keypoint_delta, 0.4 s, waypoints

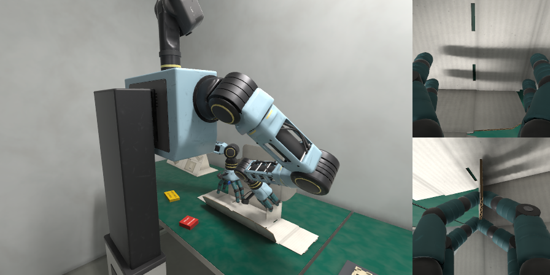R 270 449 809, 56 80 20, -34 0 94, 0, tips 18 -6 129, 19 6 130, -19 1 126, -19 -8 130. L 112 474 967, -3 100 -4, -66 0 75, 112, tips 19 65 131, 19 -65 132, -19 -65 132, -19 64 132. Base. Camera 1337, 0 19 98, 100 2 0

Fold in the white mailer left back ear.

R503508500495504497495504497t500521486i500466474m500473481r500535475 L430491603484498486484499486t500500500i500499500m500499500r500502499 B500500500
